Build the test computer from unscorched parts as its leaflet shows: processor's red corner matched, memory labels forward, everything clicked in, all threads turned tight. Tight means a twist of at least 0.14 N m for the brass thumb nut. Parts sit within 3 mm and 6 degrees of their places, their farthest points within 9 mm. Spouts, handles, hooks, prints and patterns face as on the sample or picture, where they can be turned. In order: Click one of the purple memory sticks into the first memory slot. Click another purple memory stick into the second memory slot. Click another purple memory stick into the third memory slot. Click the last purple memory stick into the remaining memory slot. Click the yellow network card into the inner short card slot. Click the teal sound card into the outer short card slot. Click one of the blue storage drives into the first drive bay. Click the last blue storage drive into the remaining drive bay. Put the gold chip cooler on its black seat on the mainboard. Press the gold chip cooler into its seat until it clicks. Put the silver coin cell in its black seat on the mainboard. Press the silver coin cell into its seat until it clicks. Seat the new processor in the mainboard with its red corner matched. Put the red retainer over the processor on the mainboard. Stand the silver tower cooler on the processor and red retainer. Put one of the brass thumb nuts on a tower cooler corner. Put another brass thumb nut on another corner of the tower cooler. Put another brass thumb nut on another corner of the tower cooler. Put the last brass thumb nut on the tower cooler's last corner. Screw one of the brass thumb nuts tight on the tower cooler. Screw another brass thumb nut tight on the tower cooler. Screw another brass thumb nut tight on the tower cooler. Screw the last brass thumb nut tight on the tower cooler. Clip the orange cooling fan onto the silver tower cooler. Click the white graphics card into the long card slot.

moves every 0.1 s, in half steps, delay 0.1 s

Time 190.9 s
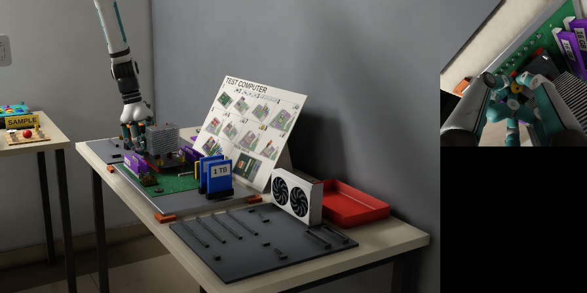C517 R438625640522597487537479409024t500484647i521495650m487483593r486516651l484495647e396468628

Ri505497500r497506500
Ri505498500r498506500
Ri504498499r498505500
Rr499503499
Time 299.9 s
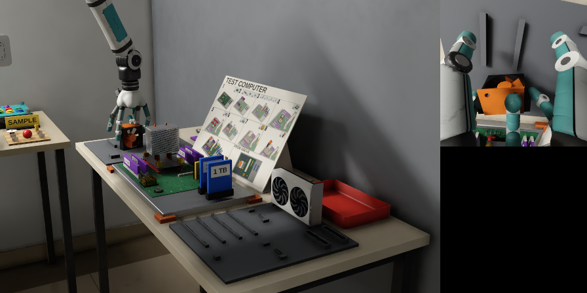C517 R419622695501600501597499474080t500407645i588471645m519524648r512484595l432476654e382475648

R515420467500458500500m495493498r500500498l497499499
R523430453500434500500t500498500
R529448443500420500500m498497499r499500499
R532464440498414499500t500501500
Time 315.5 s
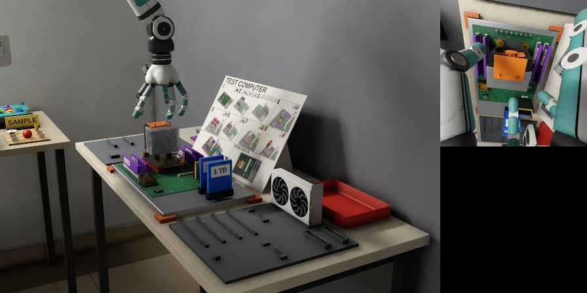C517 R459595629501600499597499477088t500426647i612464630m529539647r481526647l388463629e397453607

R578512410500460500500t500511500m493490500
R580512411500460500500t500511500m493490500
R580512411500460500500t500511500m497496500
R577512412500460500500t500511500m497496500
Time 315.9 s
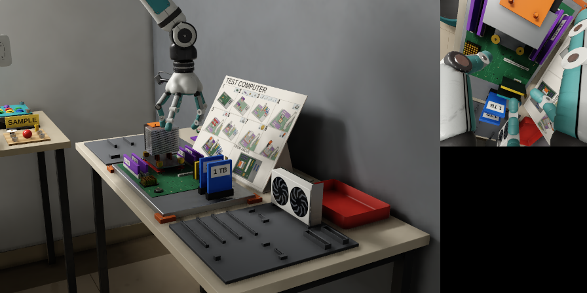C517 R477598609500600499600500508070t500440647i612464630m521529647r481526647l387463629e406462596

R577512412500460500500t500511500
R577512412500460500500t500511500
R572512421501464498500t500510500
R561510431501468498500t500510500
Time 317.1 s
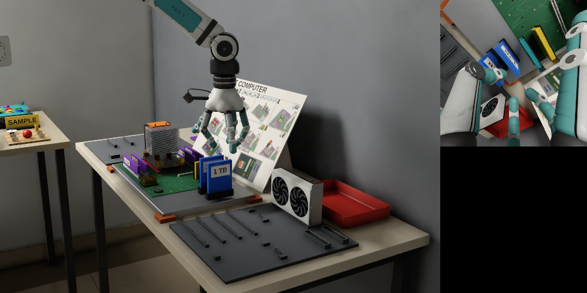C517 R501602582500600500588500548028t500478641i608465634m512517642r488517643l390464632e415484582

R497498503i502499498l497499497
hold
Rt500496501i504499496
hold
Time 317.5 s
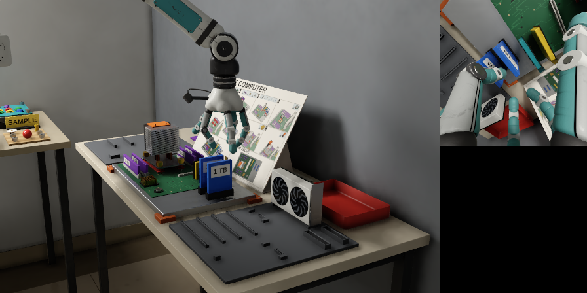C517 R501602582500600500588500548049t500467647i608465634m519526647r481526647l387463629e415484583

Ri504499496
hold
B501497500
B503488500
B506475500
Ri504498497 B510462500
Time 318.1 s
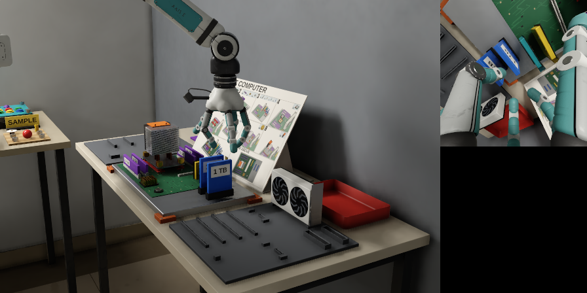C517 R502601581500600500588500548050t500467646i608465634m519527647r481527647l387463629e417484581

R504502495502500501500 B513452500
Ri504499496 B514445500
Ri503499497 B515442500
R496496499 B515442500
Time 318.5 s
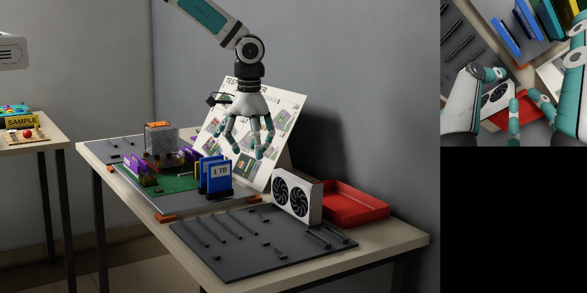C517 R522602566500600500588500548050t500467646i611464631m519527647r481527647l387463629e439484565

B514445500
B513450500
B511459500
R495496502 B508470500
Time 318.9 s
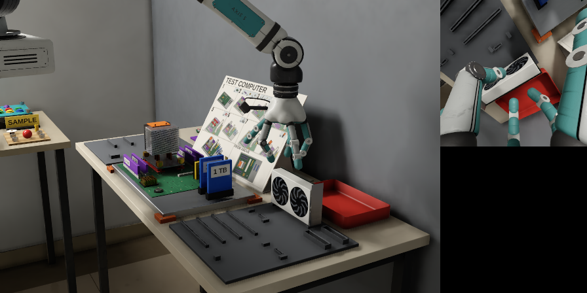C517 R540602553500600500588500548050t500467646i612463629m519527647r481527647l387463629e454483553

B504482500
hold
hold
hold
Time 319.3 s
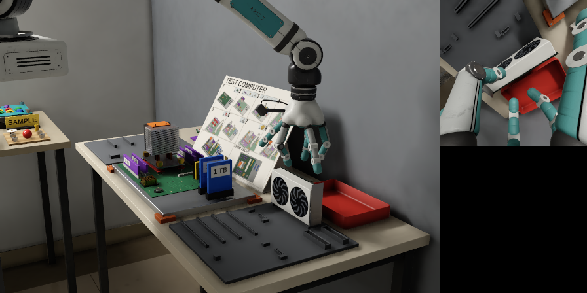C517 R547602547500600500588500548050t500467646i612463629m519527647r481527647l387463629e461483548

hold
hold
hold
hold
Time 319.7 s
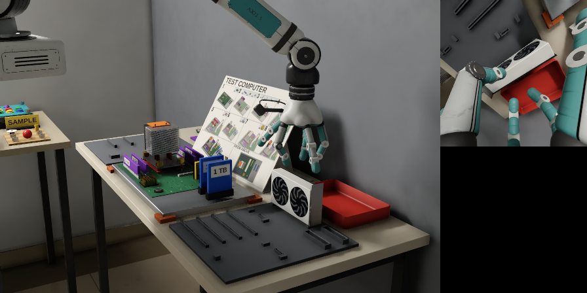C517 R547602547500600500588500548050t500467646i612463629m519527647r481527647l387463629e461484547

hold
R497512503
R496530505
R495536507
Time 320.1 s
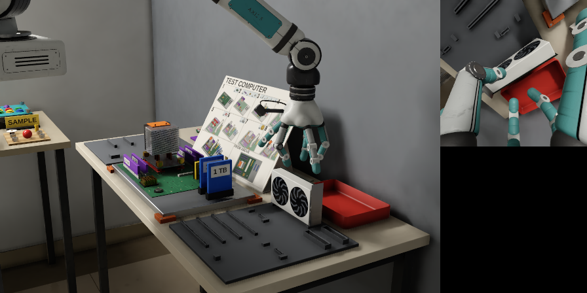C517 R547603547500600500588500548050t500467646i612463629m519527647r481527647l387463629e461484547

R496532505
R497518503
hold
hold
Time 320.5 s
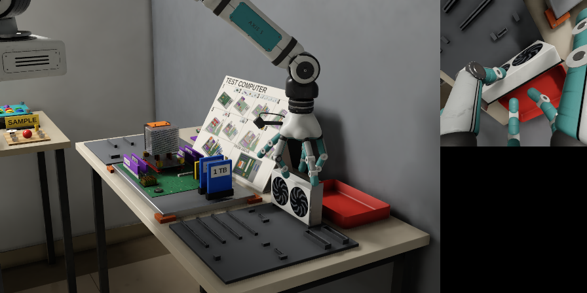C517 R546610548500600500588500548050t500467646i612463629m519527647r481527647l387463629e462490548

hold
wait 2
R498512499t500503500m498496499r503496499
R500528500t500504500m497495499r503495499
R498532499t500504500m497496500r503495500
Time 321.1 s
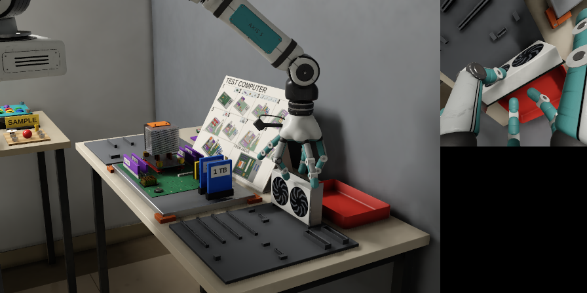C517 R546613548500600500588500548044t500469646i612463629m518524646r483524647l387463629e463493548

R498524499t500504500m497497500r503496500
R498512499t500504500m497497500r503496500
Rt500504500m497496500r503496500
Rt500504500m497496500r503496500
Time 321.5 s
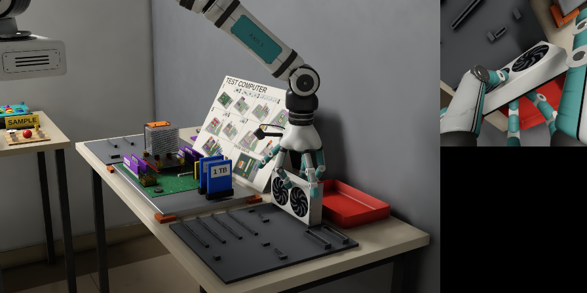C517 R547617548500600500588500548035t500474647i612463629m514520647r486520647l387463629e463496548

R496494500t500499500m497496500r500499500
R497482501t500507497m496495497r504494497l501500501
R497462501t500523487i496501504m489483489r513482488l504501504
R498432499t500536474i494502505m483475479r519473478l506502505
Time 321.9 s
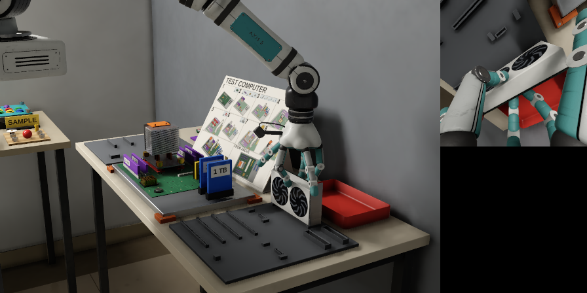C517 R547615548500600500588500548031t500475647i612463629m512518646r487518647l387463629e463494548

R496408500498498499500t500538470i494502505m482472477r519471475l506502505
R488394508500494500500i494502505r517471476l506502505
R476396518500488500500i494502505m484472477r516470476l506502505
R456410536499474502500t500536472i494502505l506502505
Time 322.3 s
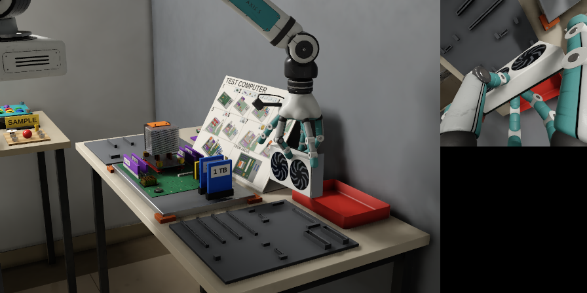C517 R545596549500600500586499551027t500477645i605466636m510518645r490518645l395466635e460480548

R434430554499460502500i494502504m485471477l506502504
R417456569499448502500r515469476l506502504
R406478577499442502500
R400490581501440503500i496501502m486471477l505502503
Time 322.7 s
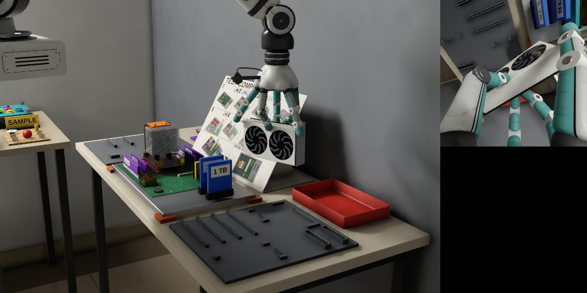C517 R530584562500600499565500576027t500477645i598468641m510518645r490518645l402468641e451460554

R400492581501438503500i495502503
R400492579499438502500
R400492579499438502500i496502502m486470478r514469476l503501501
R400492581500438504500
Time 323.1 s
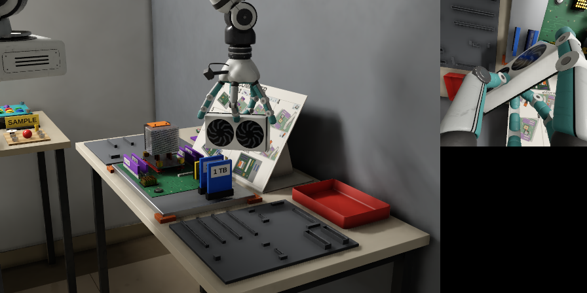C517 R508583581500600499522501598027t500477645i594470643m510517645r490518645l406470643e441447563

R402492582500440504500i497501501r514468476l503501501
R405498579499442502500i497501501m487470478l503501501
R410508572499444502500
R424530558501452503500
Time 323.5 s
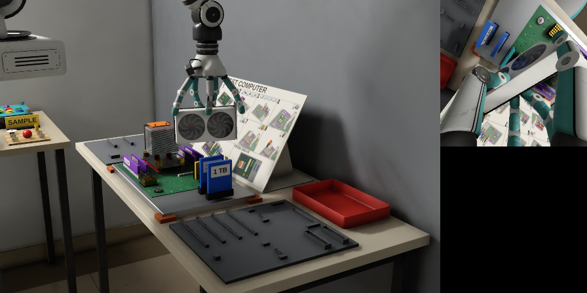C517 R484583601499600497471502596027t500477645i589471645m510517645r490517645l410471645e429440575

R441550546501464503500m488470478r513468476
R463564529501478503500
R482566514502488501500
R492564503
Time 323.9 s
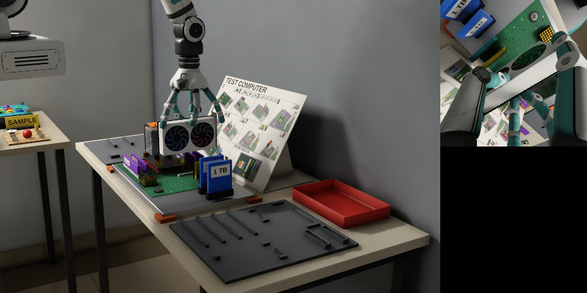C517 R475597608498600497452502588027t500477645i589472645m510517645r490517645l411471645e432447583

R496558499500498500500r512468477
R497546497
R499534497
R499516497m489470479r511468477
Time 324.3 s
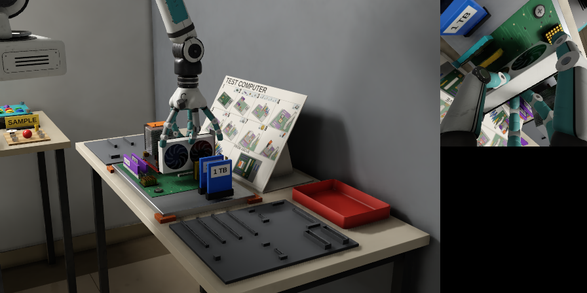C517 R475609609498600497451502587027t500477645i589472645m510517645r490517645l411471645e437455586

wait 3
Rm490470479
hold
R501496496
hold
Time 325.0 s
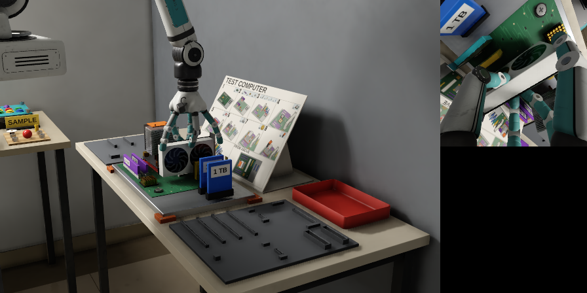C517 R475609609498600497451502587027t500477645i589472645m510517645r489517645l411471645e437455586

R500496496m491469479r510468477
hold
hold
hold
R500502500502502501500m492470479r509467477
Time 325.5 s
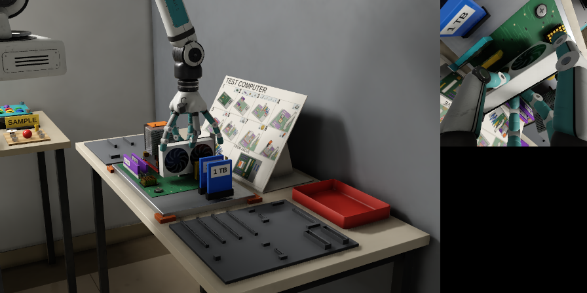C517 R475609608498600497451502587027t500477645i589472645m511517645r489517645l411471645e438455586

R500508500503502503500
R498512499
R498516499
R499518497m492470480r508467478
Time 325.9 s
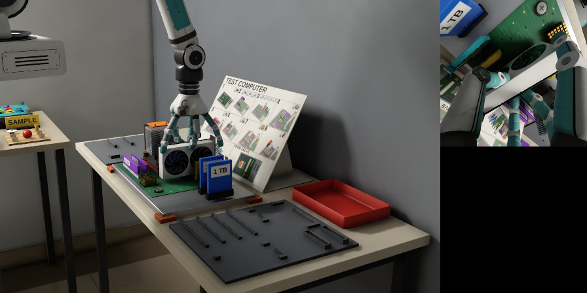C517 R475612608497600499452500588027t500477645i589472645m511517645r489517645l411471645e439457586

R499526497
R499534497m482473478r519472477
R499538497
R499538497
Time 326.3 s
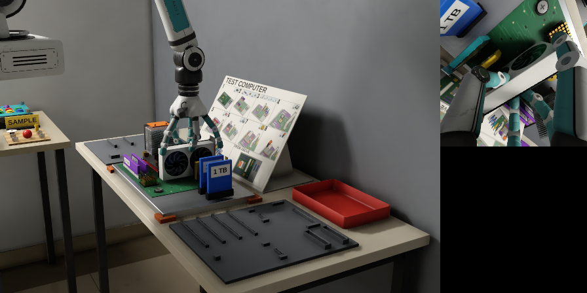C517 R475612608498600499452500588026t500476645i589471645m510517644r490517644l411471645e440458587

hold
hold
R498516499t500519490m492484491r508484491
R498498499t500500501m500499500r500499500
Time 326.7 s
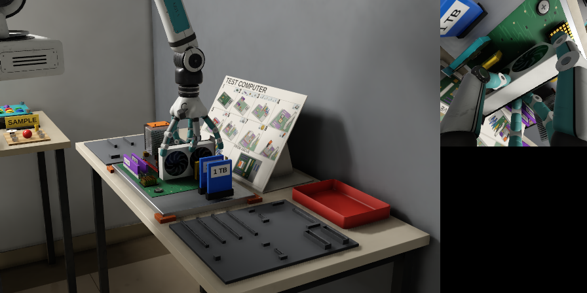C517 R475613608498600499452500588026t500478643i589471645m508519644r493519645l411471645e440458587

R498482499t500499500m501500500r500500499
R498464499r500500499
R498430495t500501498m500500499
R497404486t500500499i502499499m501501500r498501500l498499499
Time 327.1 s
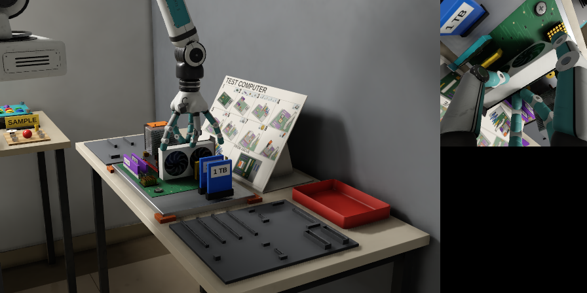C517 R475607609497600498452500588028t500476644i589471645m509519645r493520644l411471645e438455586

R504400463t500492501i511496494m507507501r492507501l489496494
R511410438t500487503i516495491m511509502r488509502l487496492
R516438410500500500500t500485503i515495490m512510502r488511502l484495490
R520468388t500486502i512496491m510510501r489510501l487496491
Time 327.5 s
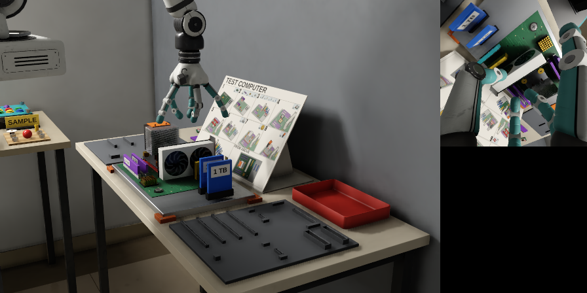C517 R477586596498600499452500588052t500464646i603467637m518528646r482528646l398467637e428438572

R522488378501500498500t500487500i509497493m509510500r491510500l490497493
R523498376t500487500i506498495m508510500r492509500l495498495
R521502375t500488500m508510500r492510500
R523500376t500489500m507510500r493509500l498499498
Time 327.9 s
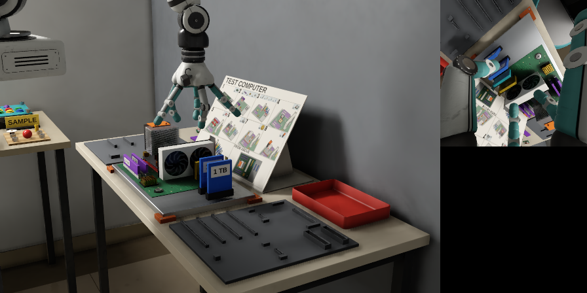C517 R482585572498600500452499588081t500449646i612464630m527538647r473538646l390464631e429436562

R523500376499500497500t500489500m507509500r493510500l498499498
R520502377t500489500m507509500r493509500l496499496
R520502383501500498500t500489500m507509500r493509500
R518500393m505507500r495507500
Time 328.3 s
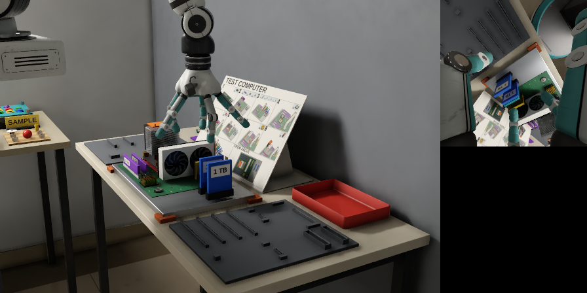C517 R486585545499600501452499588109t500435647i612464630m536549647r464549646l390464632e431436548

R513500422t500497500l496499496
R507500454t500501500
R502500479t500502500
hold
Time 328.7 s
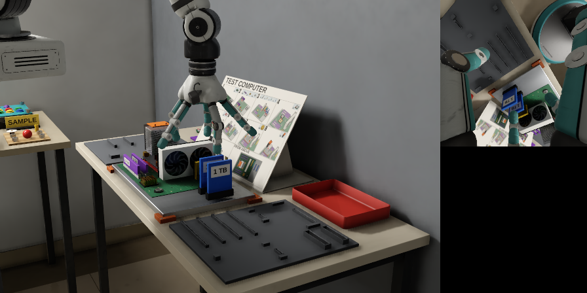C517 R489585529499600501452499588120t500431647i612464630m540554647r461555646l389464631e433438538

hold
hold
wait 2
R497498501
R497498503
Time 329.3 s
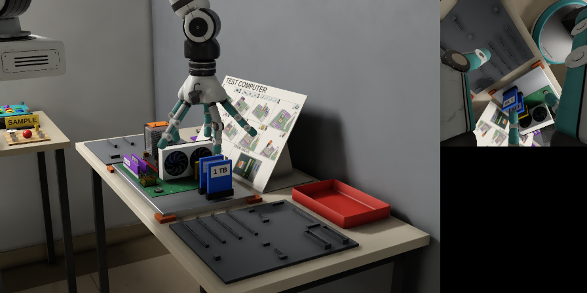C517 R489585529499600501452499588120t500432647i612464630m540554647r460555646l389464631e433438538

hold
hold
hold
hold
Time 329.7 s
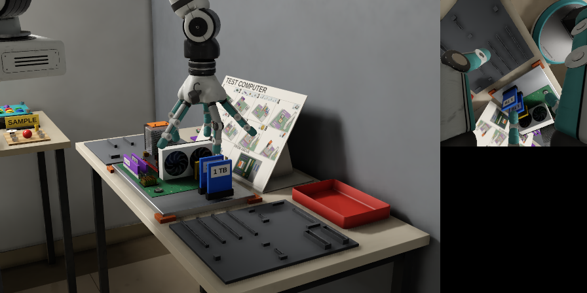C517 R489585530499600500452499588120t500432647i612464630m540554647r460555646l389464631e433438539

hold
hold
hold
hold
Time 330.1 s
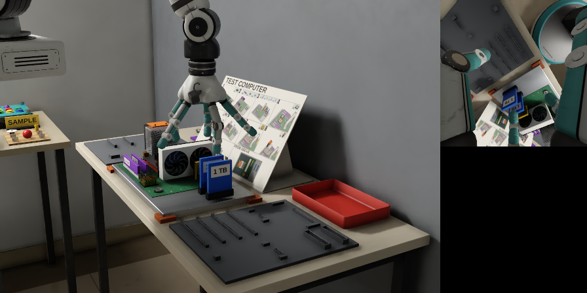C517 R489585530499600500452499588120t500432647i612464630m540554647r460555646l389464631e433438539

hold
hold
hold
hold
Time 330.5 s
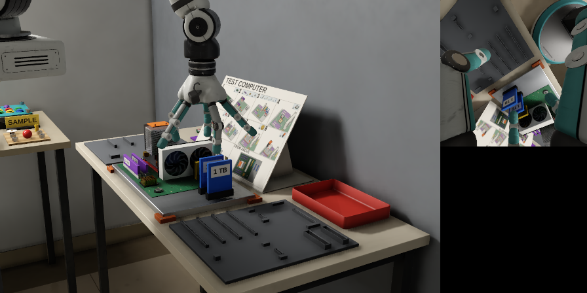C517 R489585530499600500452499588120t500432647i612464630m540554647r460555646l389464631e433438539

done
